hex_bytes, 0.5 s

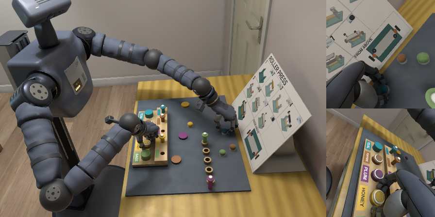R -137 803 819, 0 100 0, 41 0 91, 41, tips 15 19 124, 24 75 126, 6 74 125, -10 43 56, -22 42 50. L 190 820 884, -1 100 0, -95 0 33, 19, tips 15 -28 124, 24 -62 126, 7 -63 125, -10 -40 66, -21 -39 59. Base. Camera 848, -5 61 79, 100 9 0

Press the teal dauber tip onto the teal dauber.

7B38236707FC8018478FE8008008008008008008018108018027EC8428067ED83E7A0B0B5DF80B7FB8E0F978077AE7E57FA82F7F57FD8357EC8018017D280F7EF7CF800800800
